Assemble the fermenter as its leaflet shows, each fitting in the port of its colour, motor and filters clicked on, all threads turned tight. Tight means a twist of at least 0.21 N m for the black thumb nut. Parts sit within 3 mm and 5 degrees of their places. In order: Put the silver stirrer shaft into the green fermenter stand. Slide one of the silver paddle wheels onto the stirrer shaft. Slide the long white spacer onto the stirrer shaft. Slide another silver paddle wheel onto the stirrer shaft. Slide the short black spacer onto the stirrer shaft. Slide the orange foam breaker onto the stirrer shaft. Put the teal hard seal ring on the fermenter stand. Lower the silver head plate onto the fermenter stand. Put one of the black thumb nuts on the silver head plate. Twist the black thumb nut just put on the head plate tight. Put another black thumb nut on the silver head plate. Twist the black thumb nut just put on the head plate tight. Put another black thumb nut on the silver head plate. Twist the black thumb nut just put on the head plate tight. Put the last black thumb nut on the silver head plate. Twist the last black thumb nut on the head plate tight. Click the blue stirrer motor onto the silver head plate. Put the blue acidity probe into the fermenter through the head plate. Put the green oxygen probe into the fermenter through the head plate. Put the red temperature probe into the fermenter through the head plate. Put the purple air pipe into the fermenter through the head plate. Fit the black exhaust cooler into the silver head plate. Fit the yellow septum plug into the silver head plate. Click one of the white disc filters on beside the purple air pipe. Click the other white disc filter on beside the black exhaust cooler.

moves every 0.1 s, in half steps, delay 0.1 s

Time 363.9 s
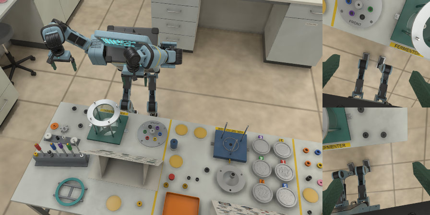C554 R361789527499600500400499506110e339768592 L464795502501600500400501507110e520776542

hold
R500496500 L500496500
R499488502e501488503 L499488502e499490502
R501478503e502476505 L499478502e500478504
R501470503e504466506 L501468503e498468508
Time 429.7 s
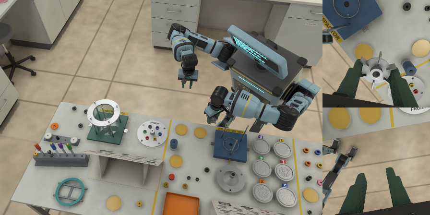C554 R540811513500600500401500512032e524769587 L572811453500600500416500445041e642753421

Re507466508 Le501472507
Re506468505 Le500476509
R499500502e508466506 L498498499e502474510
Re508470506 Le501480512
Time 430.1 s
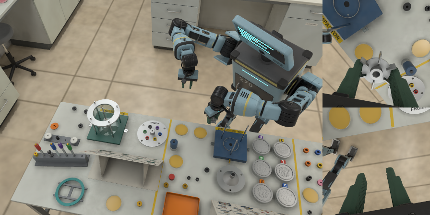C554 R539811513500600500401500512032e526761589 L572811453500600500416500445041e643747423

R502498501e507476503 L500498500e502484510
Re507478503 Le504482511
L502502501500498500500
R498496499e504490502 L500494500e503492504
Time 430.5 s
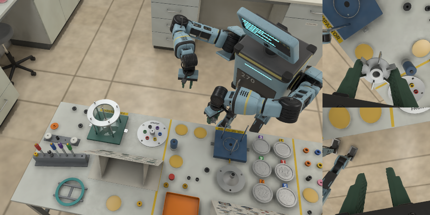C554 R540811513500600500401500511032e527757589 L572811453500600500416500445041e643745425

Le501496503
R500494500 L500494500
hold
hold
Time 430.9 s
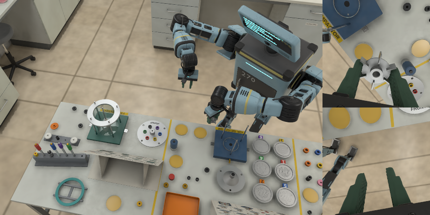C554 R540811513500600500401500511032e528756589 L572811453500600500417500445041e643744426

hold
hold
B500498502
B500495505
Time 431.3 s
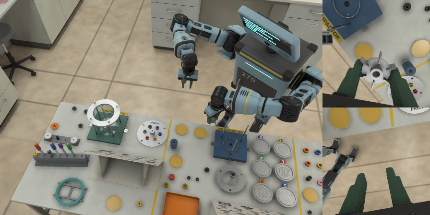C554 R540810513500600500401500511032e527756589 L572811453500600500417500444041e643744426

B501491509
B501487512
B502484515
B502481519
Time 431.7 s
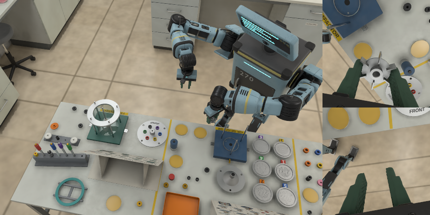C554 R537810512500600500400500508032e523756588 L571811453500600500419500442041e643744428

B502478522
B503474525
B503472527
B503469530
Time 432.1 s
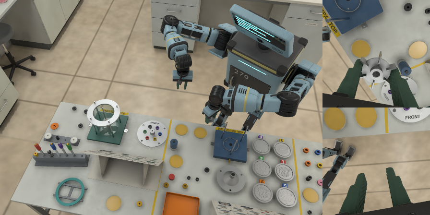C554 R529810510500600500400500500032e509756584 L568811454500600500424500436041e642744435

B503468531
B504466533
B504464535
B504463536
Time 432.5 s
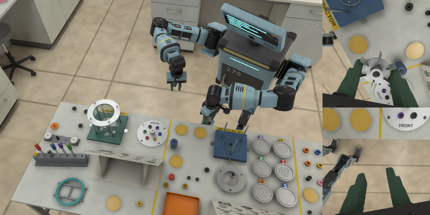C554 R522810507500600500400500492032e497756580 L565811454500600500429500429041e641744440

B505462537
B505461538
B504462538
B504463537
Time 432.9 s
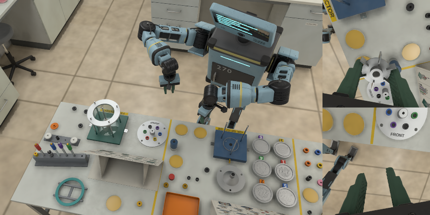C554 R512810502500600500402500480032e479756571 L561811454500600500438500422041e638744449

B505462536
B504463535
B504465534
B504467533
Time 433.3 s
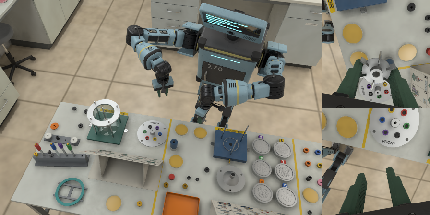C554 R501810495500600500405500469032e459756559 L556811454500600500448500415041e633744459

B504469531
B503471529
B502473526
B502476523
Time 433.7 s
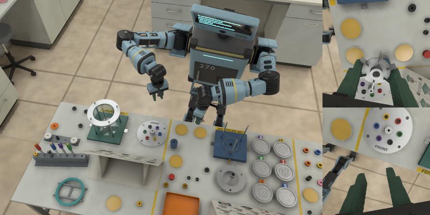C554 R495810489500600500408500460032e447756549 L553811453500600500456500410041e629744465

B502479520
B502482517
B502486514
B501490510
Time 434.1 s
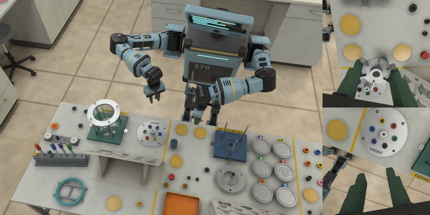C554 R492810486500600500410500456032e441756544 L551811453500600500460500408041e627744468

B500493507
hold
hold
hold
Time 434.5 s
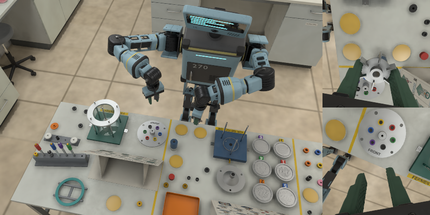C554 R491810485500600500411500454032e438756541 L551811453500600500462500408041e626744470

L501500498
hold
hold
hold
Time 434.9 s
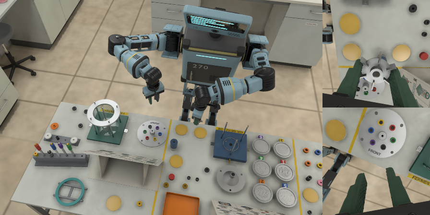C554 R491810485500600500411500454032e439756541 L551811453500600500462500408041e626744470

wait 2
B500498500
B500495500
B500491500
B500487500
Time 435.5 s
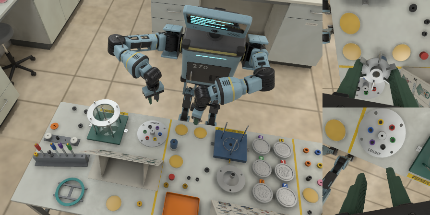C554 R490810485500600500411500454032e438756541 L550811453500600500462500408041e625744470

B500484500
B500481499
B500479499
B500476500
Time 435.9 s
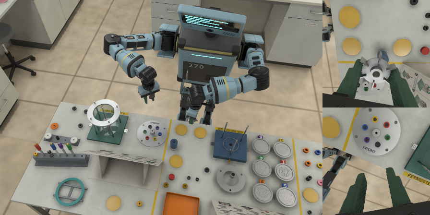C554 R482810486500600500411500454032e429756543 L542811454500600500462500408041e616744472

B499473500
B499470499
B500469499
B500467499
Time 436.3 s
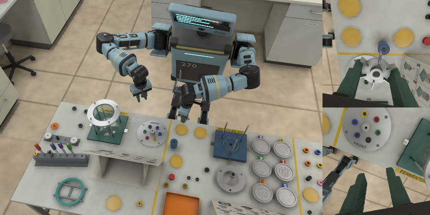C554 R470810489500600500411500454032e416756546 L530811457500600500461500408041e603744474

B500465500
B500464500
B500463499
B499462499
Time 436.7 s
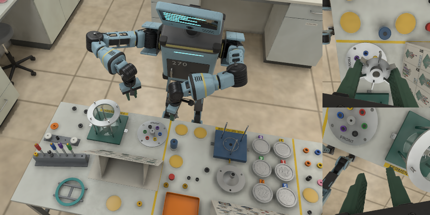C554 R455810492500600500411500455032e401756549 L515811460500600500461500408041e588744477

B499461499
B500461499
B500461499
B500462500
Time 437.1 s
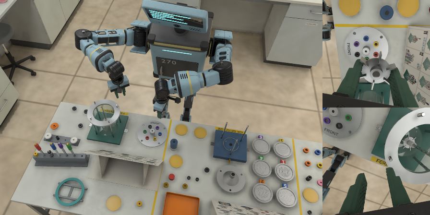C554 R438810496500600500411500455032e384756553 L498811463500600500461500408041e571744480

B499462500
B499463499
B500465499
B500467499
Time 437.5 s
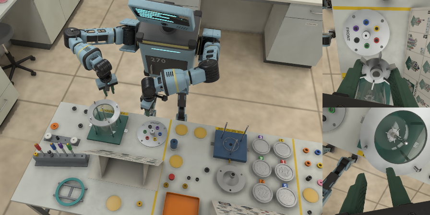C554 R422810500500600500411500455032e368756557 L481811467500600500461500408041e555744484

B500469499
B500470500
B500472500
B499475500
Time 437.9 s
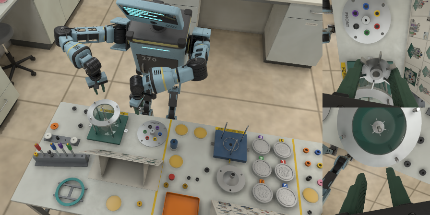C554 R408810502500600500411500455032e355756560 L468811469500600500461500408041e542744486

B499478499
B500481499
B500484500
B500487500
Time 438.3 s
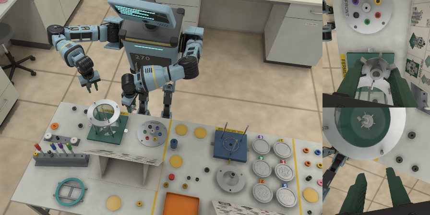C554 R399810505500600500411500455032e347756562 L459811472500600500461500408041e533744488

B500491500
B500494500
hold
B501497500
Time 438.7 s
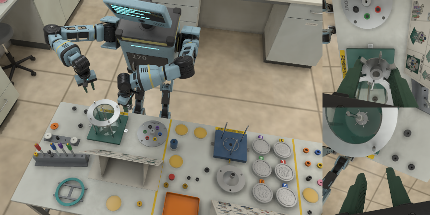C554 R395810505500600500411500455032e344756562 L455811472500600500461500408041e530744489

B503493500
B505488500
B507482500
B509477500
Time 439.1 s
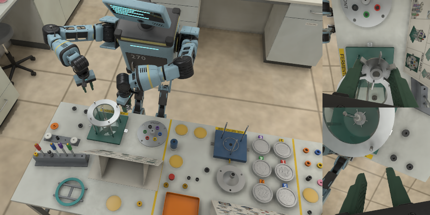C554 R392810504500600500411500455032e339756561 L452811472500600500461499408041e525744488

B511473500
B512470500
B513467500
B514465500
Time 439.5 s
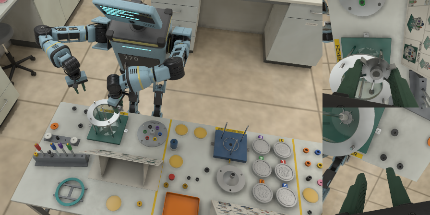C554 R381810502500600500411500455032e329756559 L441811470500600500461500408041e515744486

B515464500
B514464500
B514465500
B514467500
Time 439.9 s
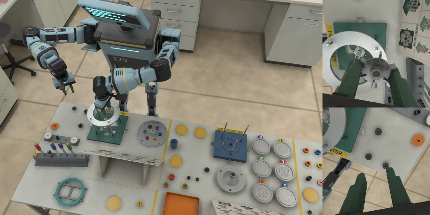C554 R364810499500600500411500455032e313756556 L424811466500600500461500408041e499744483

B512470500
B511473500
B509476500
B508481500
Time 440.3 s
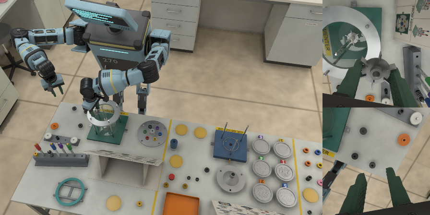C554 R348810496500600500411500455032e295756553 L408811463500600500461500408041e482744480

B506486500
B503492500
hold
hold
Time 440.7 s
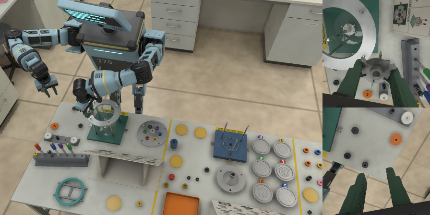C554 R342810495500600500411500455032e291756553 L402811462500600500461500408041e477744479

hold
hold
hold
hold
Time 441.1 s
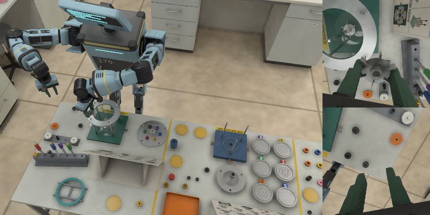C554 R343810496500600500411500455032e291756553 L403811463500600500461500408041e478744479

hold
L503500504
L512508517
L523516535
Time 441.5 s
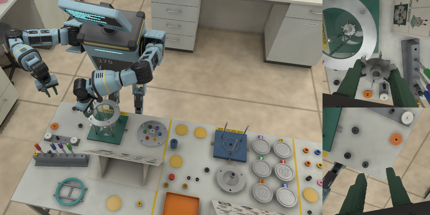C554 R343810496500600500411500455032e291756553 L403811463500600500461500408041e479744479

L535522552
L542526564
L544528565
L540526561
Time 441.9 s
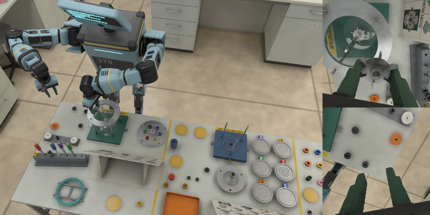C554 R343810496500600500411500455032e291756553 L410815473500600499461499408041e485743478

L531522548
L522514533e512492503
L512506517
hold
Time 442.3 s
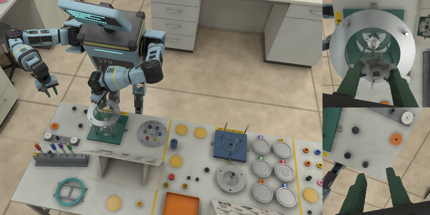C554 R343810496500600500411500455032e291756553 L417820484500600499461499408041e491742479

L500500500
hold
L497502501
L488510503
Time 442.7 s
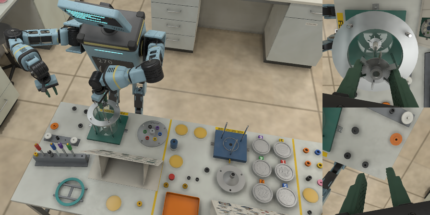C554 R343810496500600500411500455032e291756553 L417820485500600500461500408041e491741479

L478518505
L480522506
L487522505
L495522502
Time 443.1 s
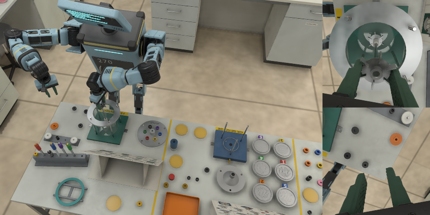C554 R343810496500600500411500455032e291756553 L414824486500600500461500408041e487743478

L498520499
L500526500
L500536500
L499546497
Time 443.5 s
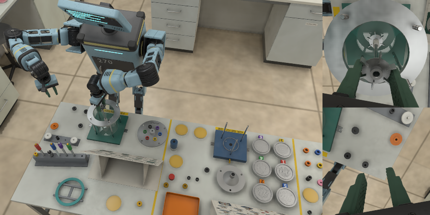C554 R343810496500600500411500455032e291756553 L413830486500600500461500408041e485746477

L499552497
L501552498
L501550498e489524495
L501540498e493516497
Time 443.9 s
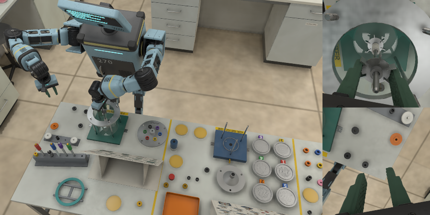C554 R343810496500600500411500455032e291756553 L413842485500600500461500408041e482753475

L500530500
L500516500
hold
hold
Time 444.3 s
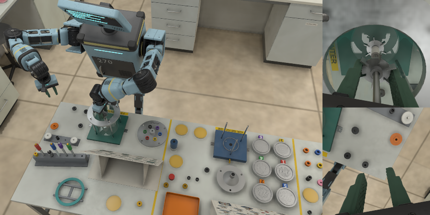C554 R343810496500600500411500455032e291756553 L413847485500600500460500408041e481755475

hold
L500500500500500500515
hold
hold
hold
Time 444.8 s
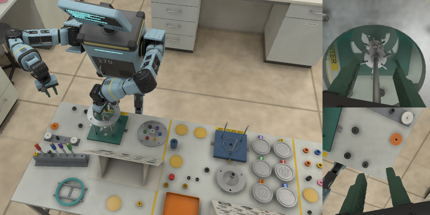C554 R343810496500600500411500455032e291756553 L413847485500600500460500408056e481755475

hold
hold
R497524488500500500504 L500472500
R495552473 L500440500
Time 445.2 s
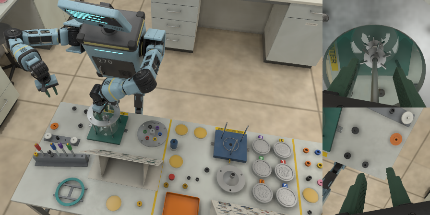C554 R343812494500600500411500455036e291756552 L413844485500600500461500408056e482754475

R494574462 L500414500
R493584455 L504406500
R492592452e514526460 L529414494e544450514
R492592452 L558434485e568460515
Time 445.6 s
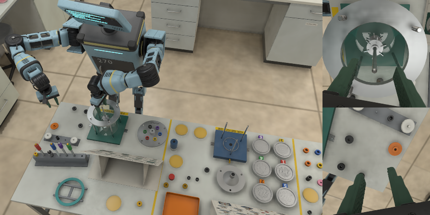C554 R341830485500600501411500455036e294762544 L416826485500600500461499408056e489744478

R494592453 L583456480e587480513
R494592453 L596474475e603488516
R492594452 L603484474
R490592451 L603482474
